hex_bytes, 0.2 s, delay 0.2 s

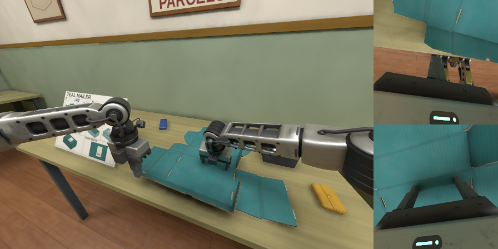R 120 393 399, 14 94 32, 92 0 -40, 90. L -156 319 286, 9 100 -2, 92 -9 -39, 0. Base. Camera 410, 0 45 89, 100 0 0

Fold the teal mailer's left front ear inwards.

8008008008008008002F69A07CC8847AC803804FFA800800800
